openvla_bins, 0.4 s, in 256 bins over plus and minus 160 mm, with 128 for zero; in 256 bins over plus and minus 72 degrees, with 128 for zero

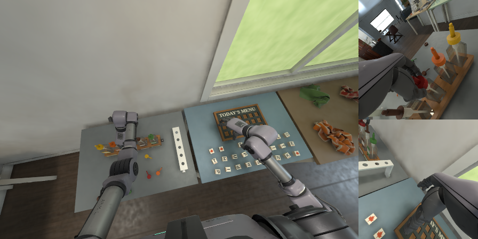R 285 69 722, 0 36 93, -60 -75 29, 96, tips 15 -12 123, 26 105 124, 5 106 125, -16 106 122, -40 102 103. L -373 151 836, 0 37 93, 21 -91 36, 32, tips 15 -22 124, 22 -69 126, 5 -69 125, -11 -40 66, -27 -37 59. Base. Camera 1789, 0 -36 -93

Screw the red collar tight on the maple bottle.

128 128 128 128 128 128 255 128 128 128 128 128 128 128 128 128 128 128 128 128 128 128 129 128 129 129 155 195 40 129 118 124 128 134 126 128 134 126 128 128 126 128 128 127 128 128 128
